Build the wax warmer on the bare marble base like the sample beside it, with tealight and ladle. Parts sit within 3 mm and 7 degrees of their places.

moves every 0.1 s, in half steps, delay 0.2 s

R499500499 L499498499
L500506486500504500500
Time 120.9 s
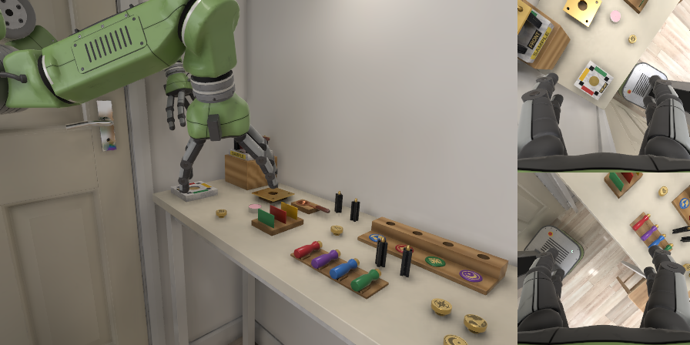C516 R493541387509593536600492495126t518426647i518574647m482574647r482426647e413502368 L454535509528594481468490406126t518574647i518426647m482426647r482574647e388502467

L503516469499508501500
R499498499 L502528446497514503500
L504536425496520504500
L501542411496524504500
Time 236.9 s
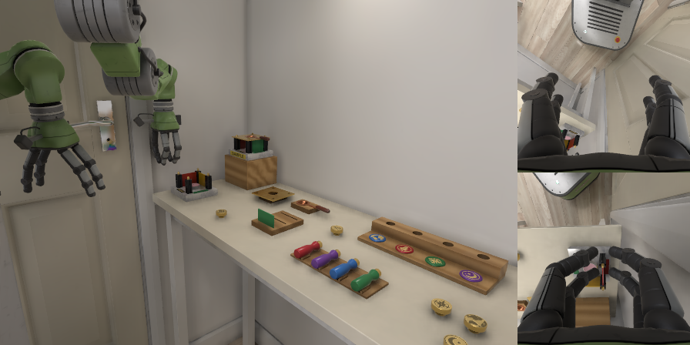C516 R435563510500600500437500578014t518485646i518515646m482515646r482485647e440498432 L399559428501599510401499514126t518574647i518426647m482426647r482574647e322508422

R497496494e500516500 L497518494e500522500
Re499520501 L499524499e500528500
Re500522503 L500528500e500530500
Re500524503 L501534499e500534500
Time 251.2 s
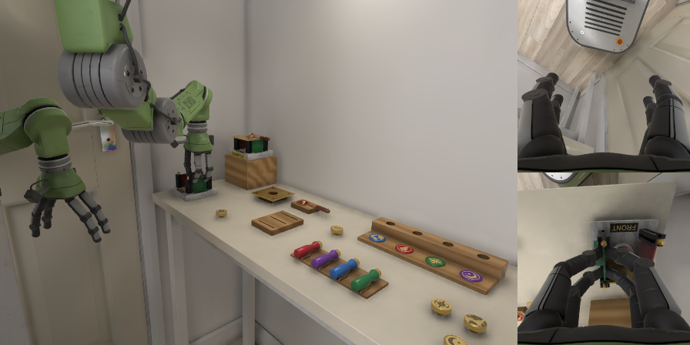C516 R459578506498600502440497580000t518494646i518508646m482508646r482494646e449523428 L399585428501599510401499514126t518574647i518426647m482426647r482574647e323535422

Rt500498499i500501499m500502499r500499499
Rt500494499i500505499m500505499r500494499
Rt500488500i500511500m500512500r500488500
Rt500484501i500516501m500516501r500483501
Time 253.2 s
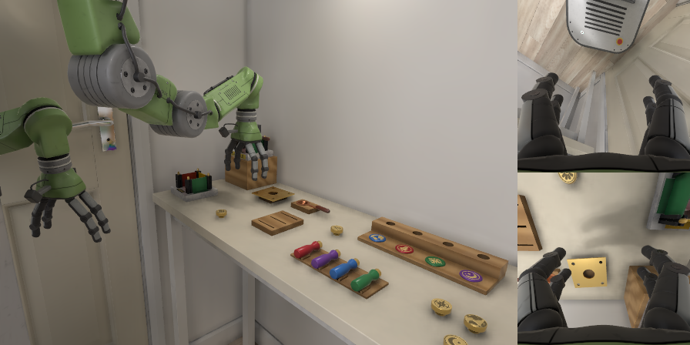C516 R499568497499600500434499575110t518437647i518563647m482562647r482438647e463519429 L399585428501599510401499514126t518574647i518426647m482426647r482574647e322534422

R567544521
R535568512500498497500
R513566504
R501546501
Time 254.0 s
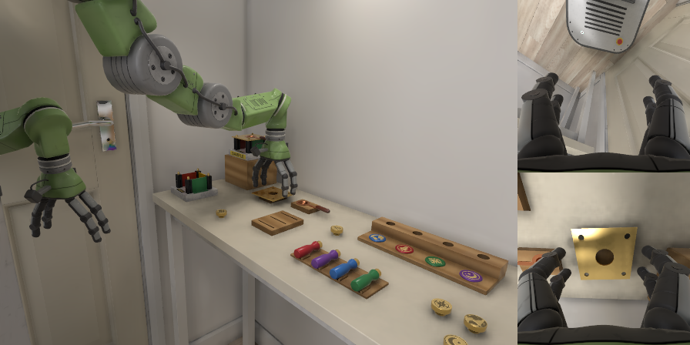C516 R518583502500600500432500574110t518437647i518563646m482562647r482438647e476515438 L399585428501599510401499514126t518574647i518426647m482426647r482574647e322534422

hold
hold
R496498499
R494498500
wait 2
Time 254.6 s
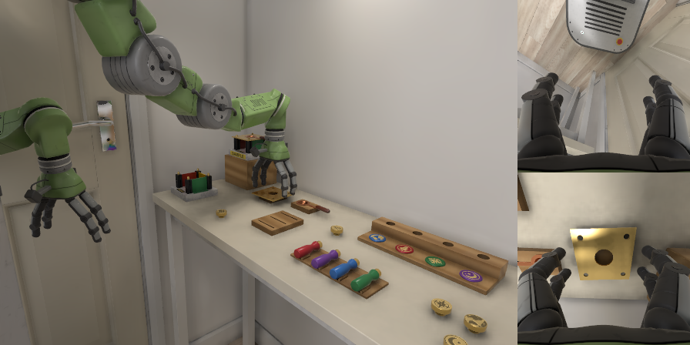C516 R518583502500600500432500574110t518437647i518563646m482562647r482438647e475516438 L399585428501599510401499514126t518574647i518426647m482426647r482574647e322534422

hold
R500512497t500506500i500495500m500497499r500504500
R500524497i500489500m500492499r500510500
R500524497t500505500i500494500m500490500
R500514497i500495500m500495500r500505500
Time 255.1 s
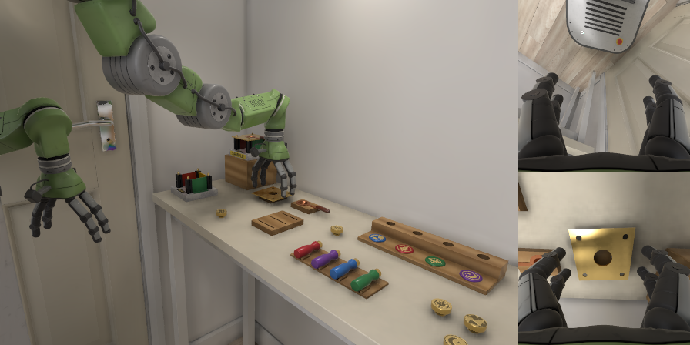C516 R518584502500600500432500574108t518438647i518562646m482562647r482438647e475516438 L399585428501599510401499514126t518574647i518426647m482426647r482574647e322534422

R499504499i500497500m500499500r500499500
R499502499t500502500i500499500r500499500
Rt500503500
Rt500501500i500497500m500498500r500502500
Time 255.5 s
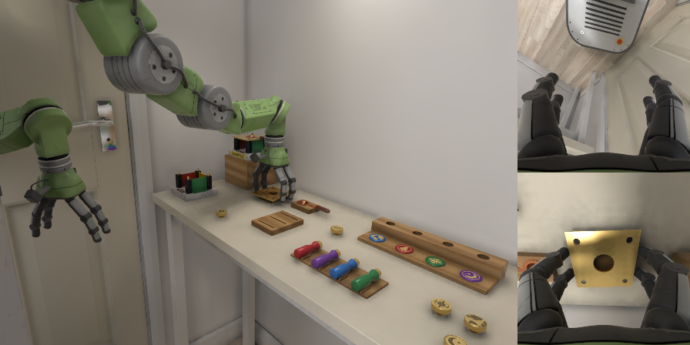C516 R518587502500600500432500574096t518443647i518555646m482555646r482445647e475516438 L399585428501599510401499514126t518574647i518426647m482426647r482574647e322534422

Rt500504501i500491501m500492501r500508501
Rt500505501i500490501m500490501r500509501
Rt500505500m500492501
R499492499
R499486499
R499476499
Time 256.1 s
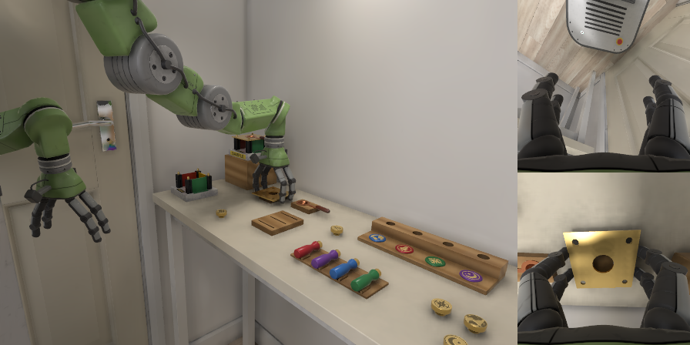C516 R518588502500600500432500574091t518445647i518552647m482553647r482446647e475516438 L399585428501599510401499514126t518574647i518426647m482426647r482574647e322534422

R499470499
R499470499
R499478499
hold
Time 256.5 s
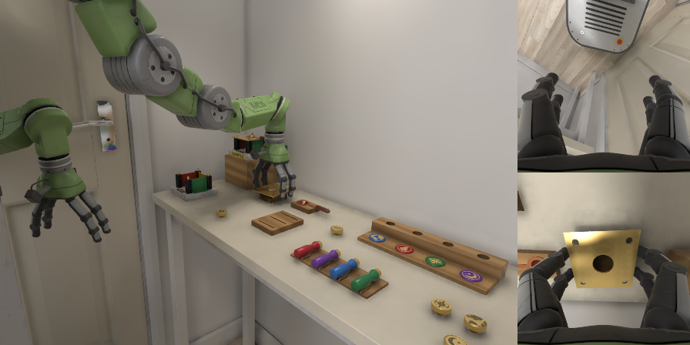C516 R518584502500600500432500574091t518445647i518553647m482553647r482446647e475516438 L399585428501599510401499514126t518574647i518426647m482426647r482574647e322534422

R499494499
hold
hold
R497474497
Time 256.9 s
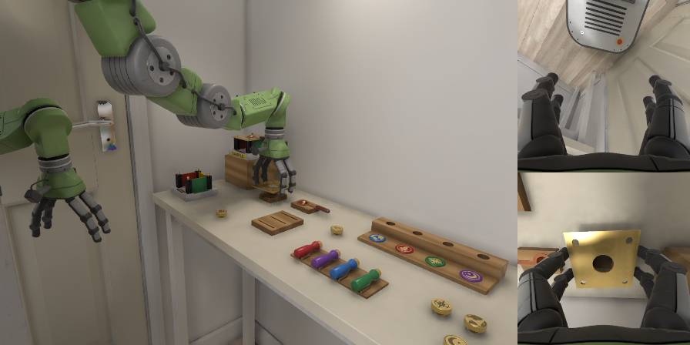C516 R518582502500600500432500574091t518445647i518553647m482553647r482446647e475515438 L399585428501599510401499514126t518574647i518426647m482426647r482574647e322534422

R493450499
R473432496e484500493
R449432489500502500500e473508488
R421454487499504501500
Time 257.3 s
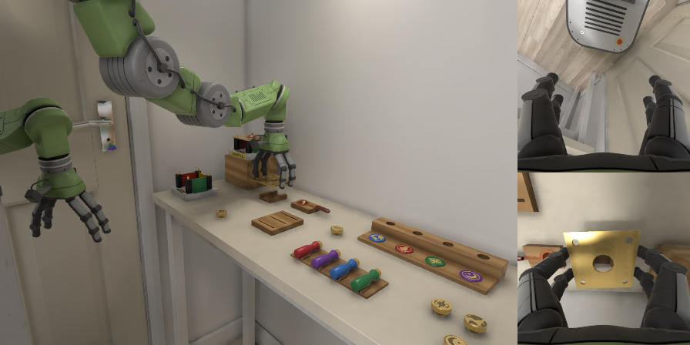C516 R517575502500600500432500574091t518445647i518553647m482553647r482446647e475515437 L399585428501599510401499514126t518574647i518426647m482426647r482574647e322534422

R398480490499504501500
R387498495499504501500
R385500503499506501500
R387500510499506501500
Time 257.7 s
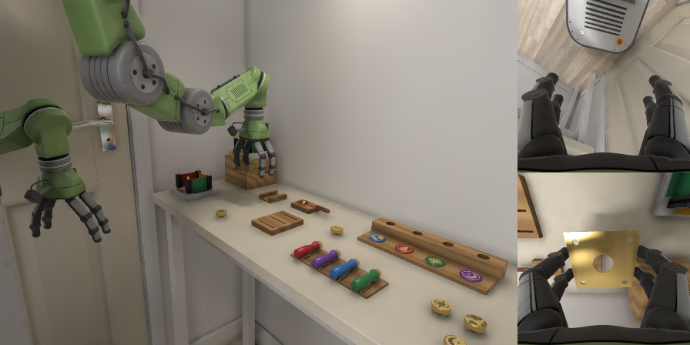C516 R500567500500600500434500575091t518445647i518553647m482553647r482446647e466518433 L399585428501599510401499514126t518574647i518426647m482426647r482574647e322534422

R390500518499504501500
R391500528499504501500
R394498536499504501500
R399498543501506501500e468494530 Le500498500
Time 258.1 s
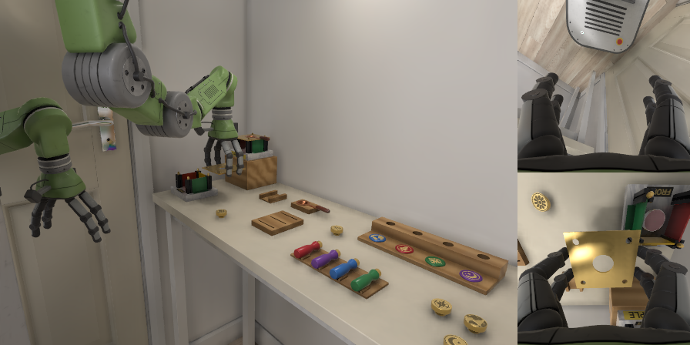C516 R476568503501600500437501578091t518445647i518553647m482553647r482446647e456520430 L399585428501599510401499514126t518574647i518426647m482426647r482574647e322534422

R409502545
R435516532501502501500
R466526517
R490522504
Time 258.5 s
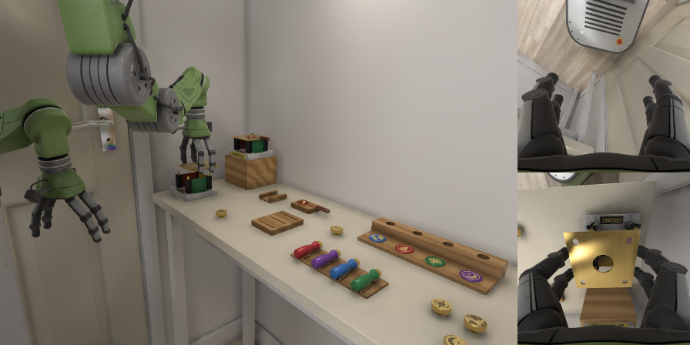C516 R456569512500600500439500580091t518445647i518553647m482553647r482446647e449518435 L399585428501599510401499514126t518574647i518426647m482426647r482574647e322534422

hold
hold
hold
hold
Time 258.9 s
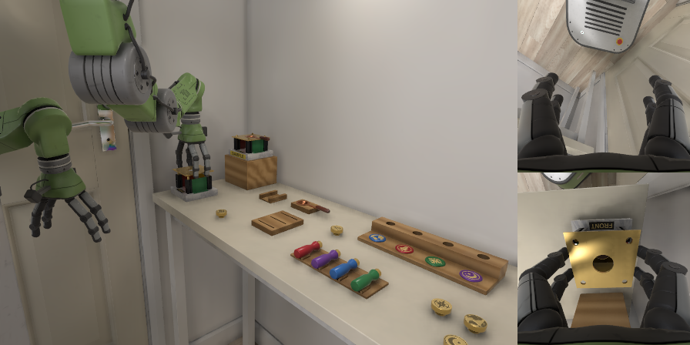C516 R454572513500600500440500580091t518445647i518553647m482553647r482446647e447518437 L399585428501599510401499514126t518574647i518426647m482426647r482574647e322534422

R499498499
R499500499
R500504497500502500500
R500506497
R500506497
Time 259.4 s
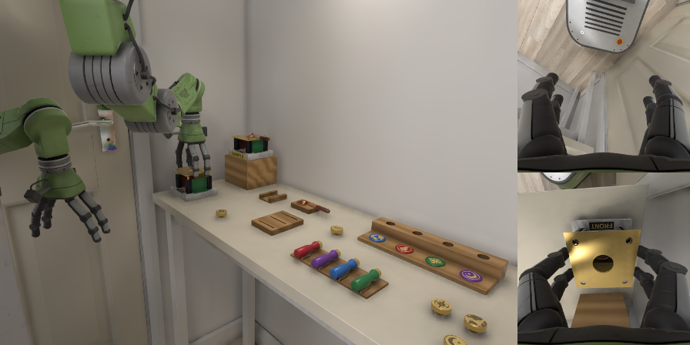C516 R454573513500600500440500580091t518445647i518553647m482553647r482446647e447519437 L399585428501599510401499514126t518574647i518426647m482426647r482574647e322534422

R500506497
R500506497
R500506497
R499504499
